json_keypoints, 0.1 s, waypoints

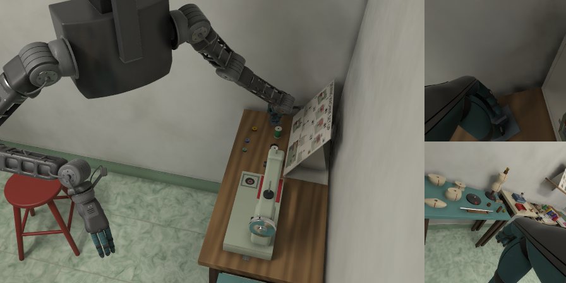R 373 -258 269, 0 0 -100, 100 -1 0, 96, tips 15 -12 123, 21 106 124, 4 106 125, -13 107 122. L -26 753 21, -7 3 -100, 94 -33 -8, 17, tips 15 -31 124, 23 -63 125, 6 -63 125, -10 -40 67. Base. Camera 1165 -375 1355, -62 39 -68, 52 85 2
{"right": {"points": [373.3, -258.3, 389.2, 315.2, -257.8, 269.3, 431.1, -258.5, 269.1], "thumb": [15.0, -12.0, 123.1], "index": [21.1, 105.7, 124.2], "middle": [4.0, 106.3, 125.3], "ring": [-12.5, 106.7, 121.6]}, "left": {"points": [-17.3, 749.5, 140.6, -8.6, 746.6, 19.5, -43.8, 758.8, 22.4], "thumb": [15.4, -30.7, 124.5], "index": [23.4, -62.7, 125.5], "middle": [6.0, -63.4, 125.3], "ring": [-9.8, -40.1, 66.6]}, "base": [0.0, 0.0, 0.000]}

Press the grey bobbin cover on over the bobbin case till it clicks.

{"right": {"points": [373.3, -257.7, 389.9, 315.3, -257.7, 269.9, 431.3, -257.7, 269.9]}, "left": {"points": [-17.5, 748.8, 137.3, -17.0, 748.9, 16.9, -35.8, 755.5, 18.5], "thumb": [14.8, -38.8, 124.5], "index": [23.4, -54.0, 125.5], "middle": [6.0, -54.6, 125.3], "ring": [-9.8, -40.1, 66.9]}}
